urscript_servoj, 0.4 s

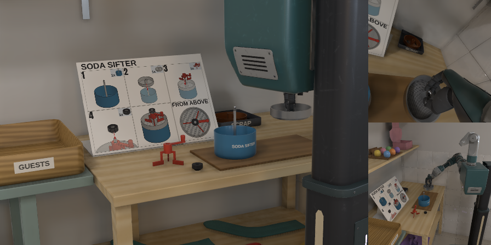R joints 80 95 -104 134 35 -74 97, 377 -386 132, 0 0 -100, 71 -70 0, 14, tips 15 32 124, 23 61 125, 6 61 124, -10 42 56, -22 42 51. Torso joints 730. Base. Camera -696 827 466, 77 -59 -23, -61 -79 -3
servoj([1.4035, 1.6560, -1.8082, 2.3330, 0.6193, -1.2900, 1.6962])
rq_move(217)
set_thumb([0.015, 0.032, 0.124])
set_index([0.023, 0.061, 0.125])
set_middle([0.006, 0.061, 0.124])
set_ring([-0.010, 0.042, 0.056])
set_little([-0.022, 0.042, 0.051])
set_torso([0.730])
set_base([0.000, 0.000, 0.0000])

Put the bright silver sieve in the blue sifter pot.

servoj([1.4751, 1.6432, -1.6306, 2.4355, 0.8272, -1.2703, 1.3399])
rq_move(255)
set_thumb([0.018, 0.050, 0.118])
set_index([0.022, 0.049, 0.121])
set_middle([0.005, 0.055, 0.121])
set_ring([-0.010, 0.044, 0.055])
set_little([-0.021, 0.042, 0.051])
set_base([0.000, 0.000, 0.0001])
